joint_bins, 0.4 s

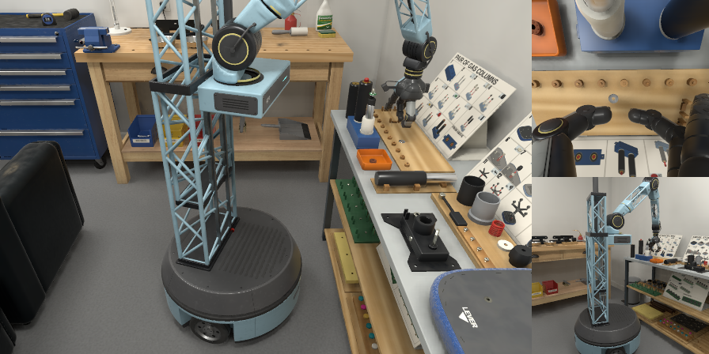R joints -9 42 22 112 -29 31 -54, 602 272 840, 0 0 -100, -25 97 0, 24, tips 0 -25 157, 30 121 161, 0 22 160, -30 125 157. Torso joints 509. Base. Camera 493 -1124 1450, -24 80 -55, 96 29 1

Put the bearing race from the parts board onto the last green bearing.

123 140 117 122 129 120 143 39 128 128 128 128 128 128 128 128 128 128 128 128 128 128 128 128
